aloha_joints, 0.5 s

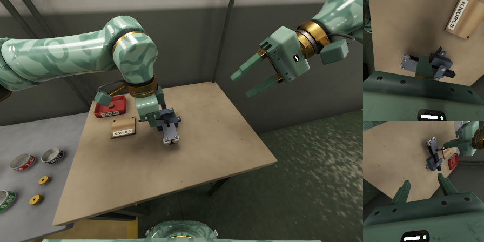R joints 105 59 -71 108 -85 93 25, 474 -169 201, 0 64 -77, 0 77 64, 70. L joints 109 31 -85 116 -119 117 -23, 426 93 98, -1 0 -100, 94 35 -1, 0. Torso joints 241. Base. Camera 185 1 391, 65 0 -76, 0 -100 0
[1.911, 0.536, -1.487, 2.017, -2.080, 2.035, -0.401, 0.00, 1.837, 1.023, -1.239, 1.882, -1.488, 1.629, 0.440, 0.64, 0.241, 0.000, 0.000, 0.000]

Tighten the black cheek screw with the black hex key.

[1.907, 0.252, -1.509, 1.664, -2.123, 2.035, -0.237, 0.00, 1.839, 1.022, -1.239, 1.883, -1.488, 1.630, 0.442, 0.64, 0.241, 0.000, 0.000, 0.000]
